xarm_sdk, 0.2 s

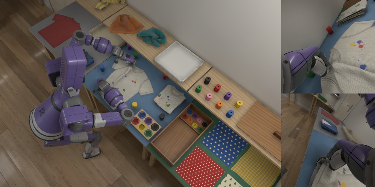R 297 161 763, -1 2 -100, 1 100 2, 0, tips 16 43 122, 20 59 125, 4 58 125, -12 52 122. L 600 282 754, 7 4 -100, -92 38 -4, 0, tips 15 -45 121, 19 -58 125, 4 -58 124, -13 -55 122. Base. Camera 230 -779 2353, 19 43 -88, 92 -39 1
right.set_servo_cartesian([297.3, 160.5, 762.8, 178.7, -0.7, 179.3])
right.set_gripper_position(0)
right.move_thumb(16.1, 43.5, 121.9)
right.move_index(19.6, 58.8, 125.5)
right.move_middle(4.0, 57.9, 125.3)
right.move_ring(-12.4, 52.5, 122.0)
left.set_servo_cartesian([600.3, 281.7, 754.5, -177.5, 3.7, -112.1])
left.set_gripper_position(0)
left.move_thumb(15.0, -44.6, 121.4)
left.move_index(19.2, -58.4, 124.6)
left.move_middle(3.7, -57.6, 124.1)
left.move_ring(-12.6, -54.9, 122.0)
base.move(0.0, 0.0, 0.0)

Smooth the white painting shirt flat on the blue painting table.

right.set_servo_cartesian([301.5, 148.2, 780.9, 179.0, -1.6, 178.2])
right.move_thumb(18.6, 67.3, 109.8)
right.move_index(19.7, 39.4, 117.3)
right.move_middle(4.7, 48.5, 121.0)
right.move_ring(-12.4, 52.9, 121.1)
left.set_servo_cartesian([604.2, 270.2, 777.0, -176.3, 4.5, -112.5])
left.move_thumb(18.9, -66.9, 109.8)
left.move_index(19.8, -41.8, 117.8)
left.move_middle(4.4, -51.5, 121.4)
left.move_ring(-12.6, -55.3, 122.0)
